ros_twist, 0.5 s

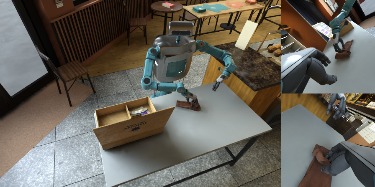R 519 -18 33, 5 9 -99, 50 86 11, 25, tips 15 28 124, 21 68 126, 4 67 125. L 507 208 132, 14 -27 -95, -45 84 -31, 45, tips 15 -17 124, 21 -77 125, 4 -77 125. Base. Camera 1339 -750 1162, -68 21 -70, 31 95 -2

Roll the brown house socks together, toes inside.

right_twist: {linear: {x: -0.007, y: -0.012, z: 0.005}, angular: {x: -0.37, y: 0.22, z: 0.00}}
right_gripper: {position: 0.033}
right_thumb: {thumb_x: 0.000, thumb_y: 0.003, thumb_z: 0.000}
right_index: {index_x: -0.002, index_y: 0.005, index_z: -0.001}
right_middle: {middle_x: 0.000, middle_y: -0.004, middle_z: 0.002}
left_twist: {linear: {x: 0.000, y: 0.000, z: 0.000}, angular: {x: 0.00, y: 0.00, z: 0.00}}
left_gripper: {position: 0.045}
left_thumb: {thumb_x: 0.000, thumb_y: 0.000, thumb_z: 0.000}
left_index: {index_x: 0.000, index_y: 0.000, index_z: 0.000}
left_middle: {middle_x: 0.000, middle_y: 0.000, middle_z: 0.000}
cmd_vel: {linear: {x: 0.000, y: 0.000}, angular: {z: 0.000}}
